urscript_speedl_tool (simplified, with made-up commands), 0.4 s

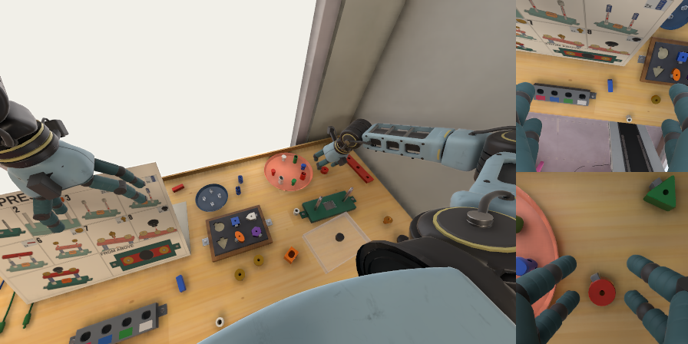R 267 589 509, -9 94 33, 97 0 26, 43, tips 19 -30 131, 19 29 131, -19 29 131, -19 -30 131. L -285 313 172, 0 100 0, 91 0 42, 112, tips 19 66 131, 19 -66 131, -19 -66 131, -19 66 131. Base. Head -25 52. Camera 633, 0 79 61, 100 0 0

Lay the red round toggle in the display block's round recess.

right: speedl(in_tool([-0.013, -0.001, 0.036, 0.00, 0.00, 0.00]), a=5)
right: rq_move(173)
right: set_thumb([0.000, 0.011, -0.001])
right: set_index([0.000, -0.017, -0.003])
right: set_middle([0.000, -0.015, -0.003])
right: set_ring([0.000, 0.016, -0.003])
left: speedl(in_tool([0.000, 0.000, 0.000, 0.00, 0.00, 0.00]), a=5)
left: rq_move(0)
left: set_thumb([0.000, 0.000, 0.000])
left: set_index([0.000, 0.000, 0.000])
left: set_middle([0.000, 0.000, 0.000])
left: set_ring([0.000, 0.000, 0.000])
set_base([0.000, 0.000, 0.000])
set_head([0.00, 0.00])
